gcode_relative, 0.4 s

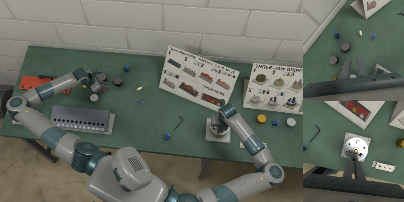R 582 -222 109, 0 0 -100, 44 -90 0, 9. L 532 474 122, 36 -21 -91, -50 -86 0, 19. Base. Camera -92 -251 1846, 35 23 -91, 46 -89 -5

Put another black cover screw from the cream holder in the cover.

T1 G91 G1 X-0.9 Y-0.9 Z-0.8 A0.0 B0.0 C0.0 S0.0
